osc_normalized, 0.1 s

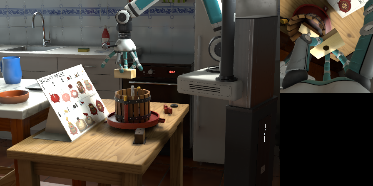R 468 208 257, 1 -1 -100, 10 -100 1, 40, tips 0 -29 146, 110 -35 130, 12 25 147, -13 24 145, -116 -38 125. Base. Camera -782 1650 578, 61 -76 -23, -78 -62 -2

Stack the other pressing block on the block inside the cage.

[-0.122, 0.057, -0.002, -0.004, -0.002, 0.111, 0.69, 0.000, 0.000, 0.000, 0.000, 0.000, 0.000, 0.000, 0.000, 0.000, 0.000, 0.000, 0.000, 0.000, 0.000, 0.000, 0.000, 0.000, 0.000]
